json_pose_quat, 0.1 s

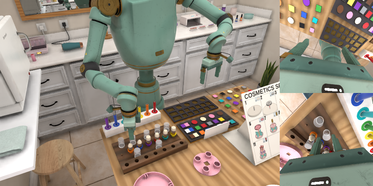R 385 -358 73, 0 0 -100, -83 55 0, 35. L 377 162 171, -1 0 -100, 0 -100 0, 110. Base. Camera 951 -650 713, -71 44 -55, 56 83 -6
{"right": {"position": [0.385, -0.358, 0.073], "rotation": [0.002, 0.474, -0.880, -0.001], "gripper": 0.035}, "left": {"position": [0.377, 0.162, 0.171], "rotation": [0.002, 1.000, 0.000, -0.004], "gripper": 0.110}, "base": [0.000, 0.000, 0.000]}

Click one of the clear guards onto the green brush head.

{"right": {"position": [0.385, -0.358, 0.057], "rotation": [0.001, 0.474, -0.880, 0.000]}}
